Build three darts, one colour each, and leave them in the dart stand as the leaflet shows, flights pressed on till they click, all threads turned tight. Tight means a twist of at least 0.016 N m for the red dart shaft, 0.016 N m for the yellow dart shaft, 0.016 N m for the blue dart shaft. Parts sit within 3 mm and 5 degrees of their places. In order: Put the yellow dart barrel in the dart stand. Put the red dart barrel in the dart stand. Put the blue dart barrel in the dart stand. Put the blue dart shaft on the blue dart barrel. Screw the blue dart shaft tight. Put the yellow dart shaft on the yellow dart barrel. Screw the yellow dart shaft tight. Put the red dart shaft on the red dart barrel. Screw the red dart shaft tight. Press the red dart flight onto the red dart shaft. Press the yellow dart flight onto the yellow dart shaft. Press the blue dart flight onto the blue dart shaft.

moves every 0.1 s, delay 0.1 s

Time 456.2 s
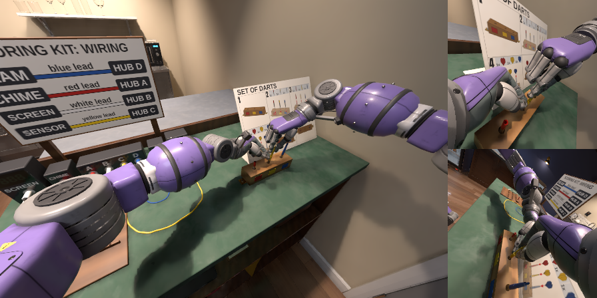C538 R543578353481598500403482482000t514536625i516558627m506544570r490541562e605536294 L539587354580559491489500401000t513459623i517451625m506456568r490459560e447551279 E476538

Rt491505500i508498500
Rt494506500i506495500
Rt500507499i502494499
Rt506508499i497492498
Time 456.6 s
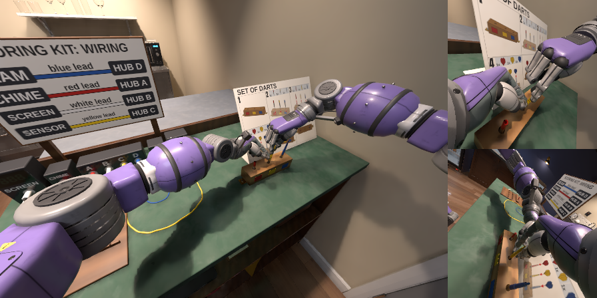C538 R543578352481598500403482482000t505539625i525556626m506545570r490541562e605536294 L539587354580559491489500401000t513459623i517451625m506456568r490459560e447551279 E476538

Rt508510499i495491498
Rt509506499i496495499
Ri498497499
Rt508507499
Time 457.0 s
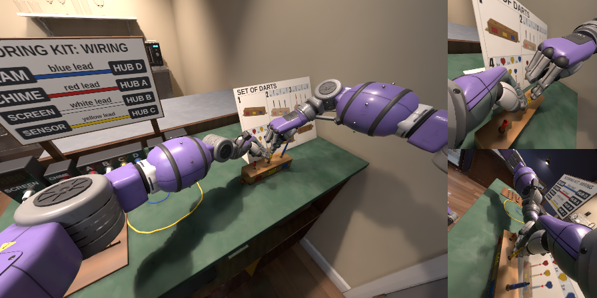C538 R543578352481598500403482482000t509541625i521552626m506545570r490541562e605536294 L539587354580559491489500401000t513459623i517451625m506456568r490459560e447551279 E476538

Rt508508498i498496498 Lt502496499
Rt508508498i498494498
Rt509509497i498494497
Ri499493497
